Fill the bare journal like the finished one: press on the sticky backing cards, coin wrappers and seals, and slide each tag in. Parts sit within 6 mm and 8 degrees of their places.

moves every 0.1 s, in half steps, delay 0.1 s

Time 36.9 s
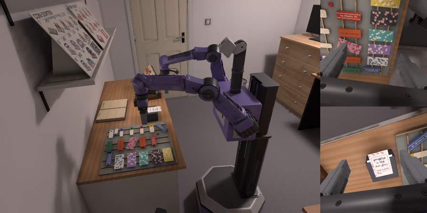C530 R495662592500600500502500400094e572591562 L464652485500600500502500400094e545604466

hold
R500496500 L500496500
R500486500e500486500 L500486500e500486500
R500470500e500468500 L500470500e500468500
R500454500e500454500 L500454500e500452500
R502442500e502448502 L502440500e500450500
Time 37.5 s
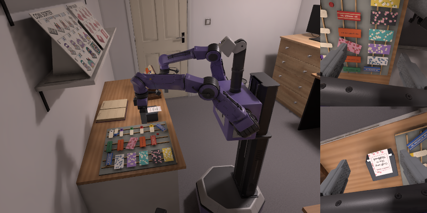C530 R495658592500600500502500400094e572586562 L463648485500600500502500400094e545599466

R502438500e502448502 L502438500e500452500
R500442500e502450502 L500442500e500452500
R500448500e500452500 L500450500e500452500
R500452500e500452500 L500452500e500452500
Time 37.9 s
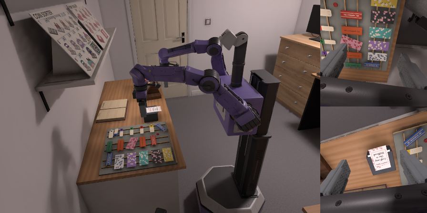C530 R495647592500600500502500400094e573577563 L464637485500600500502500400094e545590466

R500454500e500452500 L500454500e500452500
R500452500e500452500 L500452500e500452500
R500454500e500452500 L500454500e500452500
R500454500e500452500 L500454500e500452500
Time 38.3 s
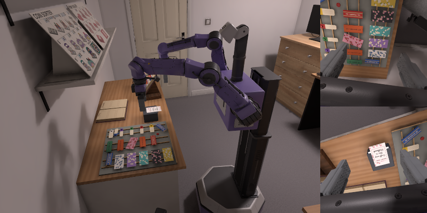C530 R495638592500600500502500400094e573568563 L464629485500600500502500400094e545581466

R500454500e500452500 L500454500e500452500
R500458500e498452498 L500458500e500450500
R500468500e497458496 L500468500e502454500
hold
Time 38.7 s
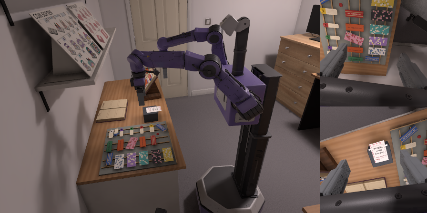C530 R495630592500600500502500400094e573559562 L464621485500600500502500400094e545572466

hold
hold
hold
hold
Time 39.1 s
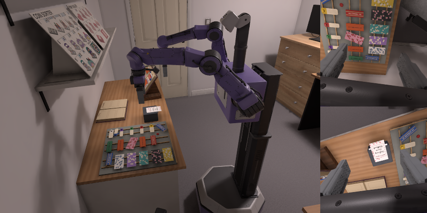C530 R495629592500600500502500400094e572558562 L463620485500600500502500400094e545571466

hold
B500500501
B500500505
B500500510
B500500516
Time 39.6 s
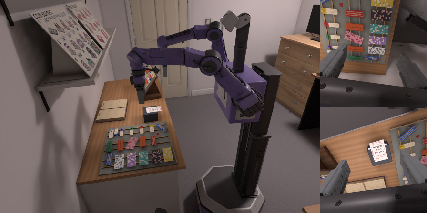C530 R494629590500600500503500400094e572558562 L464619483500600500503500400094e546571465

B500500521
L502500498 B500500526
B500500530
B500500534
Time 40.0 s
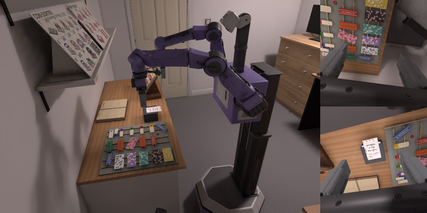C530 R490629582500600500510500401094e569558559 L467619473500600500510500401094e550571461

B500500539
R500500498 L500498498 B500500544
B500500548
L502500496 B500500552
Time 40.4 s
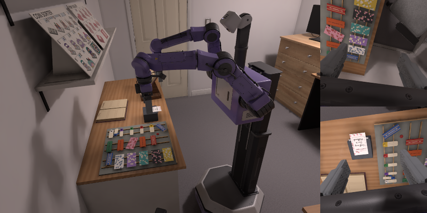C530 R483629566500600500523500403094e565558553 L475619455500600500523500403094e558571454

L502500498 B500500556
B500500560
B500500564
B500500568
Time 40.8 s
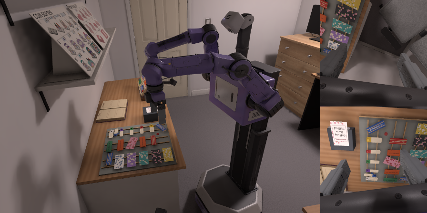C530 R477629543500600500540500408094e560558545 L489619432500600500540500408094e571571446

R500498498 B500500571
B500500573
L503500499 B500500576
B500500578
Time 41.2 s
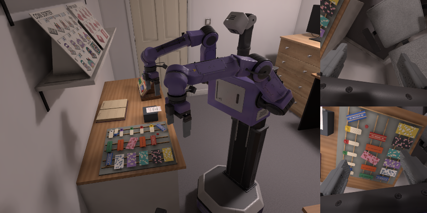C530 R476629513500600500559500419094e556558533 L511619408500600500558500419094e589571439

B500500581
B500500583
B500500585
B500500586
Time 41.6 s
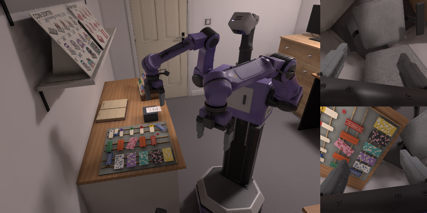C530 R482629481500600500577500436094e555558520 L542619387500600500576500436094e610571436

B500500587
B500500588
B500500588
B500500589
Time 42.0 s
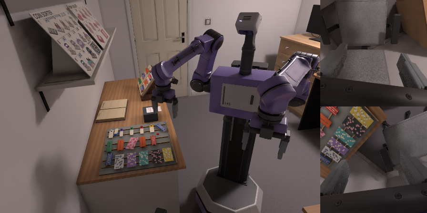C530 R497629449500600500591500458094e557558506 L579619374500600500590500457094e632571439

B500500589
B500500589
B500500588
R501500502 B500500587
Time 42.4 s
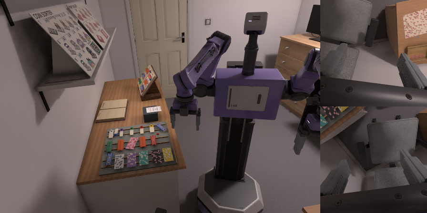C530 R520629422500600500598500483094e563558493 L619619371500600500598500483094e653571448

B500500586
B500500584
B500500582
B500500580
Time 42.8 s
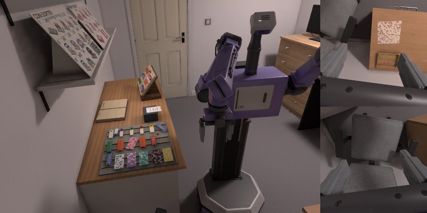C530 R547629403500600500600500508094e572558482 L656619378500600500600500508094e670571461

B500500578
B500500576
B500500573
B500500570
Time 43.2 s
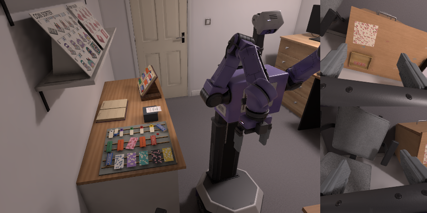C530 R576629392500600500595500530094e582558475 L687619392500600500595500530094e682571476

B500500566
B500500563
B500500559
L498500499 B500500555
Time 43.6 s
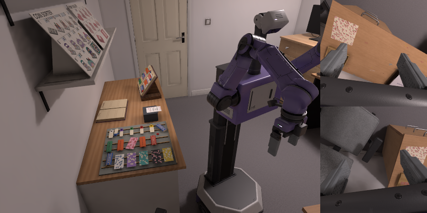C530 R601629388500600500588500547094e592558470 L710619409500600500588500547094e689571490

B500500551
B500500547
R498500499 L498498499 B500500543
B500500538
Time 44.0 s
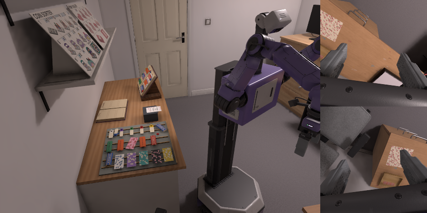C530 R620629388500600500580500559094e599558468 L725619424500600500580500559094e693571502

B500500533
R497500501 L498500499 B500500528
B500500524
B500500519
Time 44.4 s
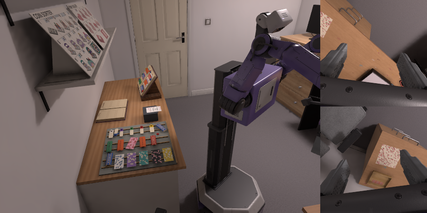C530 R632629390500600500575500566094e604558467 L733619435500600500575500566094e694571509

B500500514
R498500499 L498500499 B500500508
hold
B496500497
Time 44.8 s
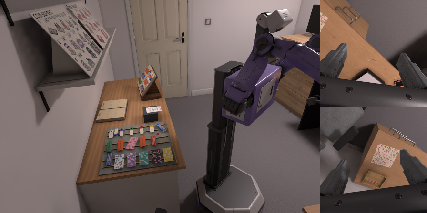C530 R635629390500600500573500568094e605558467 L736619438500600500573500568094e695571511

B487500488
B477501478
R491496506 L492494505 B467501468
B458502462
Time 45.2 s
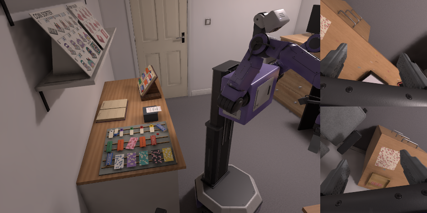C530 R622630395500600500577500564094e596558474 L725620437499600500577501564094e688571513

R491496504 B450502455
L496498503 B444503449
B438503444
B434504440
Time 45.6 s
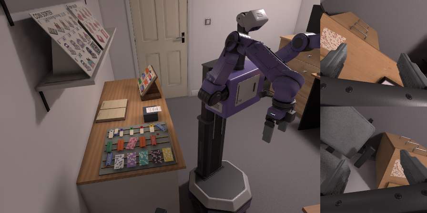C530 R588629413500600500585500552094e574558495 L696620439500600500586500552094e671571519

L497496503 B432504437
B431504436
B431504438
B432504439
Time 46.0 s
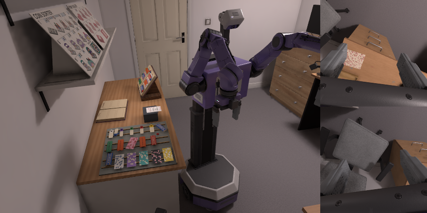C530 R549629443500600500594500535094e552558525 L660619448500600500594500535094e651571531

B436504441
B441503446
B447503452
B454502459
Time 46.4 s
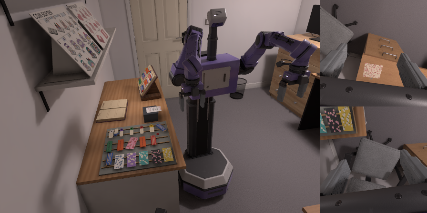C530 R521629475500600500598500519094e537558555 L631619461500600500598500519094e636571544

L506504496 B462502466
R504502496 B472501475
B482501484
R506502494 L506502496 B491501493
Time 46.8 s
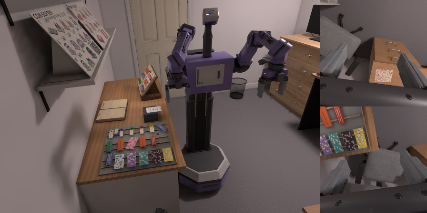C530 R509629492500600499599500511094e532558571 L618619470500600500599500511094e630571552

hold
hold
hold
hold
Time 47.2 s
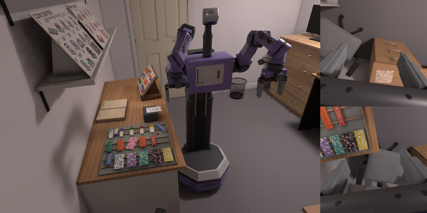C530 R510629492500600500599500511094e532558571 L619619469500600500599500511094e630571553

hold
hold
hold
hold
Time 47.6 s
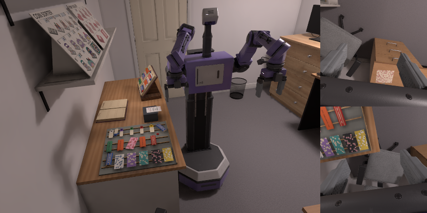C530 R509629492500600500599500510094e532558572 L618619470500600500599500510094e630571552

B500500500
R492496503500504500500
R478492503498510500500
R458484507498520500500
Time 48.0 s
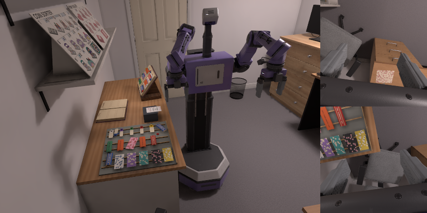C530 R508629492500600500600500508094e532558572 L618619470500600500599500510094e630571552

R439478510498532498500e492498501
R417470518496542498500e492498499
R400466527496550498500e490496501
R384460540494560498500e486494503
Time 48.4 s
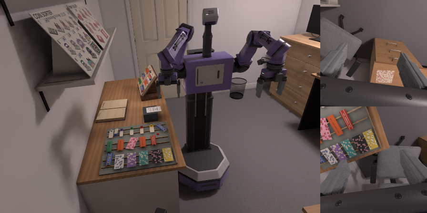C530 R494624495501600497599499484094e530557572 L618619469500600500599500510094e630571552

R373456555494568496500e482494503
R364452571494576494500e482494503
R362450588493582492500e480494503
R361452604491590493500e480494505
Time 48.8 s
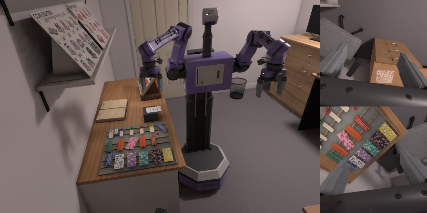C530 R470615507502600492581494442094e526556573 L618619469500600500599500510094e630571552

R364454621489594493500e478494507
R371458639489598491500e479494509
R384462656489598489500e479494509
R395474671491586491500e478496503
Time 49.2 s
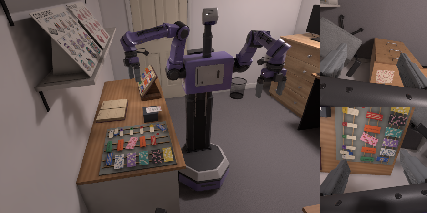C530 R446607531502599484533484407094e521555575 L618619470500600500599500510094e630571552

R408490689500566496500e476498498
R427504701508546499500e473498490
R452508708514536501500e475500486
R478506704516530499500e475500486
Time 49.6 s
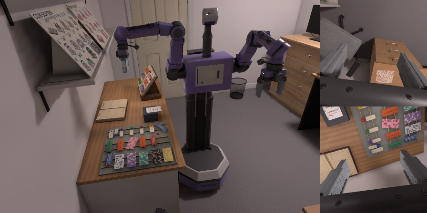C530 R432607566499599485498485401094e517554574 L618619470500600500599500510094e630571552

R501504692516528499500e477502486
R520500677516526499500e479502485
R533498658514524497500e483502485
R543496639512520497500e483502487
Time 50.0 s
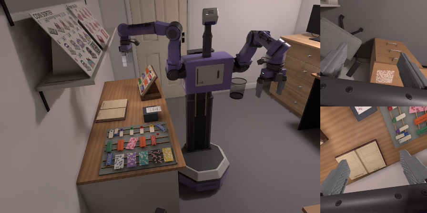C530 R434607600498600493481493402094e513554572 L618619470500600500599500510094e630571552

R546496617510518497500e485502487
R546496595510516497500e489504489
R541494573508514497500e491502491
R534496552508510497500e493502492
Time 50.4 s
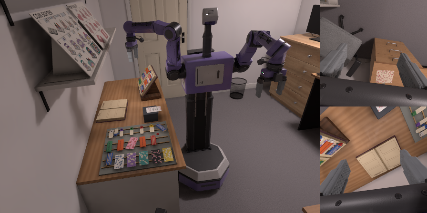C530 R442606618499600498470497405094e511555571 L618619470500600500599500510094e630571552

R522496533e494502494
R511498517
hold
hold
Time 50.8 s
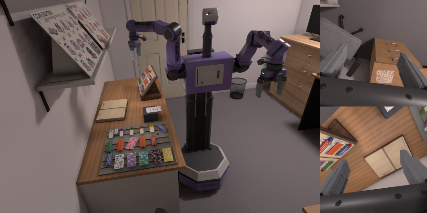C530 R445606623500600500468500405094e510555570 L618619470500600500599500510094e630571552

hold
R500500498
R493500492500498500500
R483498481502492502500
R465498462506482504500
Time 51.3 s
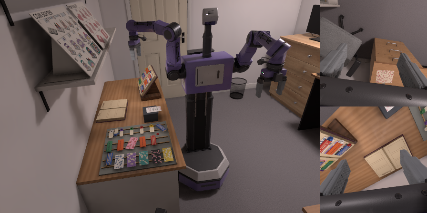C530 R443606621499600500469500405094e510555570 L618619470500600500599500510094e630571552

R450496441509472507500
R436498414511462509500
R426502389513454509500
R421508363515446511500
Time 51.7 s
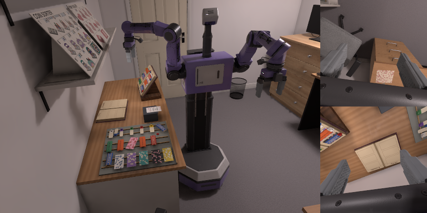C530 R433605607494600506491506401094e510556565 L618619470500600500599500510094e630571552

R421518337515438511500
R429532310515430511500
R445550285515426507500
R466568268512422505500
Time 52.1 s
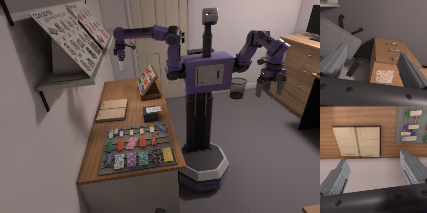C530 R419611575484598512531517406094e511560557 L618619470500600500599500510094e630571552

R492586256512418503500e514532441
R522606254508416499500e516536441
R554624258508418495500
R583638272505420492500
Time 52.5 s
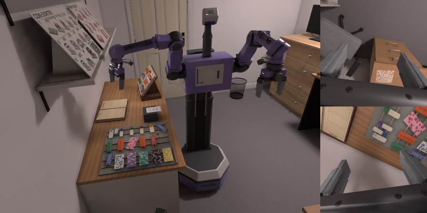C530 R421629530479597510573523435094e514566546 L618619469500600500599500510094e630571552

R610646292503424488500
R630648317501428484500
R646644344499434480500
R650634374499442480500
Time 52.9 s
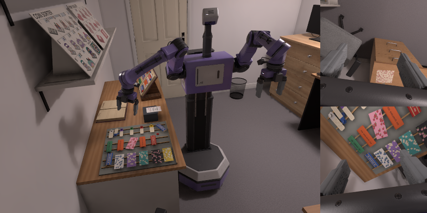C530 R443656495484599504596516475094e518574538 L618619469500600500599500510094e630571552

R650622400499450480500
R639606424499458482500
R623586446497464482500
R600566463497472486500
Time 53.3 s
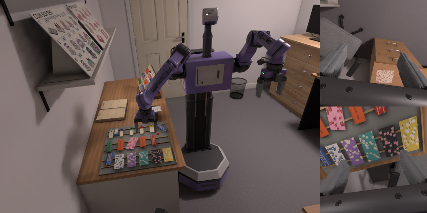C530 R469676480495600501600505503094e521579533 L618619469500600500599500510094e630571552

R571546477497482488500
R541526489500490494500
R518510497500496496500
hold
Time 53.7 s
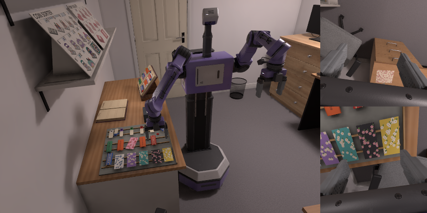C530 R478682477500600500599500512094e522581532 L618619469500600500599500510094e630571552

hold
R492508499498500500472
R482516497
R468530496
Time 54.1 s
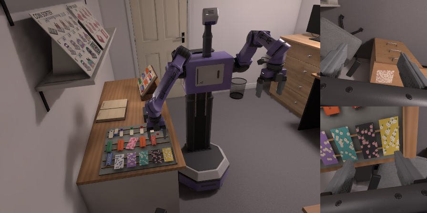C530 R477683477500600500599500512066e520581531 L618619470500600500599500510094e630571552

R458542495
R443556492
R435564490
R433564490
